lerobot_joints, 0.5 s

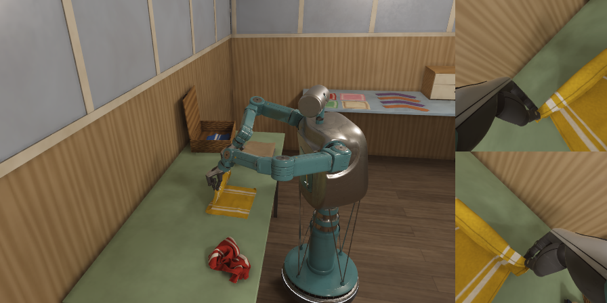R joints 116 34 -111 110 64 -79 101, 543 -158 146, -5 2 -100, 93 -35 -5, 0, tips 15 48 121, 22 57 126, 2 52 124. L joints 106 25 -100 80 75 -56 42, 634 83 151, -5 2 -100, -93 35 5, 0, tips 15 -39 125, 17 -53 126, 6 -45 63. Torso joints 253. Base. Camera 701 1531 1040, -8 -90 -43, -99 11 -3
{"right_j1.pos": 116.2, "right_j2.pos": 33.9, "right_j3.pos": -111.0, "right_j4.pos": 109.8, "right_j5.pos": 64.2, "right_j6.pos": -79.0, "right_j7.pos": 101.1, "right_grip.pos": 0, "right_thumb_x.pos": 15.3, "right_thumb_y.pos": 48.1, "right_thumb_z.pos": 121.1, "right_index_x.pos": 21.5, "right_index_y.pos": 56.6, "right_index_z.pos": 126.0, "right_middle_x.pos": 2.4, "right_middle_y.pos": 51.6, "right_middle_z.pos": 123.9, "left_j1.pos": 106.4, "left_j2.pos": 24.5, "left_j3.pos": -100.1, "left_j4.pos": 80.0, "left_j5.pos": 75.1, "left_j6.pos": -56.4, "left_j7.pos": 41.8, "left_grip.pos": 0, "left_thumb_x.pos": 14.9, "left_thumb_y.pos": -39.1, "left_thumb_z.pos": 124.6, "left_index_x.pos": 16.6, "left_index_y.pos": -52.6, "left_index_z.pos": 125.9, "left_middle_x.pos": 6.4, "left_middle_y.pos": -44.9, "left_middle_z.pos": 63.0, "t1.pos": 253.1, "forward.pos": 0.0, "left.pos": 0.0, "turn_left.pos": 0.0}

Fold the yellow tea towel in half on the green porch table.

{"right_j1.pos": 113.4, "right_j2.pos": 33.6, "right_j3.pos": -110.5, "right_j4.pos": 112.3, "right_j5.pos": 66.2, "right_j6.pos": -79.6, "right_j7.pos": 103.8, "right_grip.pos": 0, "right_thumb_x.pos": 20.2, "right_thumb_y.pos": 74.6, "right_thumb_z.pos": 105.1, "right_index_x.pos": 19.3, "right_index_y.pos": 30.8, "right_index_z.pos": 113.0, "right_middle_x.pos": 4.4, "right_middle_y.pos": 41.5, "right_middle_z.pos": 118.2, "left_j1.pos": 105.0, "left_j2.pos": 26.7, "left_j3.pos": -100.9, "left_j4.pos": 84.1, "left_j5.pos": 76.4, "left_j6.pos": -59.0, "left_j7.pos": 41.5, "left_grip.pos": 0, "left_thumb_x.pos": 20.2, "left_thumb_y.pos": -77.3, "left_thumb_z.pos": 103.1, "left_index_x.pos": 24.6, "left_index_y.pos": -13.2, "left_index_z.pos": 101.1, "left_middle_x.pos": 6.4, "left_middle_y.pos": -45.0, "left_middle_z.pos": 63.0, "t1.pos": 253.1, "forward.pos": 0.0, "left.pos": 0.3, "turn_left.pos": 0.0}
